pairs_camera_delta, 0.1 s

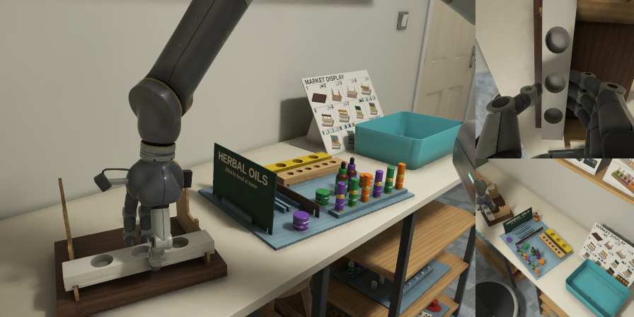R -160 167 717, -12 96 27, -43 -29 86, 42, tips 0 -33 175, 30 32 178, 0 32 178, -30 32 178. Base. Camera 475, 0 -94 -34

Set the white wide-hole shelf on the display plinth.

position x=+0 y=+4 z=+2 grip=-15 thumb thumb_x=+0 thumb_y=+28 thumb_z=-10 index index_x=+0 index_y=-17 index_z=-5 middle middle_x=+0 middle_y=-16 middle_z=-4 ring ring_x=+0 ring_y=-15 ring_z=-4 | base forward=+0 left=+0 turn_left=+0.0
